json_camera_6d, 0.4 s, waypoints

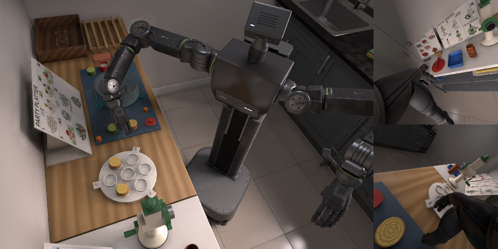R -281 14 1217, -9 62 78, 51 70 -50, 60, tips 12 3 105, 20 76 105, 5 76 105, -8 33 55, -18 32 50. L 399 248 804, -8 62 78, 52 -64 56, 81, tips 13 10 103, 18 -89 104, 3 -90 105, -11 -90 102, -24 -88 86. Base. Camera 1062, 8 -62 -78
{"right": {"position": [-0.281, 0.014, 1.217], "rotation": [0.854, -0.355, 0.381, 0.514, 0.696, -0.502], "gripper": 0.060, "thumb": [0.012, 0.003, 0.105], "index": [0.020, 0.076, 0.105], "middle": [0.005, 0.076, 0.105], "ring": [-0.008, 0.033, 0.055], "little": [-0.018, 0.032, 0.050]}, "left": {"position": [0.399, 0.248, 0.804], "rotation": [-0.849, -0.452, 0.274, 0.523, -0.642, 0.560], "gripper": 0.081, "thumb": [0.013, 0.010, 0.103], "index": [0.018, -0.089, 0.104], "middle": [0.003, -0.090, 0.105], "ring": [-0.011, -0.090, 0.102], "little": [-0.024, -0.088, 0.086]}, "base": [0.000, 0.000, 0.000]}

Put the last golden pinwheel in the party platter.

{"right": {"position": [-0.262, -0.030, 1.265], "rotation": [0.762, -0.470, 0.446, 0.644, 0.628, -0.438], "gripper": 0.060, "thumb": [0.012, 0.003, 0.105], "index": [0.020, 0.075, 0.105], "middle": [0.005, 0.076, 0.105], "ring": [-0.008, 0.034, 0.055], "little": [-0.018, 0.032, 0.049]}, "left": {"position": [0.399, 0.248, 0.804], "rotation": [-0.849, -0.452, 0.275, 0.523, -0.642, 0.561], "gripper": 0.081, "thumb": [0.013, 0.010, 0.103], "index": [0.018, -0.089, 0.104], "middle": [0.003, -0.090, 0.105], "ring": [-0.011, -0.090, 0.102], "little": [-0.024, -0.088, 0.086]}, "base": [0.000, 0.000, 0.000]}
